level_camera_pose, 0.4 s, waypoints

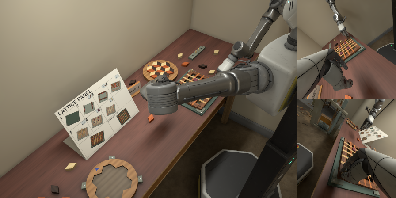R 445 1112 1240, -9 100 3, -80 -5 -60, 0, tips 17 42 134, 26 59 136, 7 56 135, -11 46 62. L 75 1033 948, 3 100 4, -63 5 -78, 21, tips 14 -25 134, 17 -77 136, 7 -47 80, -11 -43 71. Base. Camera 1966, -1 71 70, 100 2 0
R611778560491600503420495440000t500500500i500500500m500500500r500500500 L519758487503600504437505422021t500500500i500500500m500500500r500500500 B500500500

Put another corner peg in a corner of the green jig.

R611779560t498507498i498494498m499498499 Lr500500499
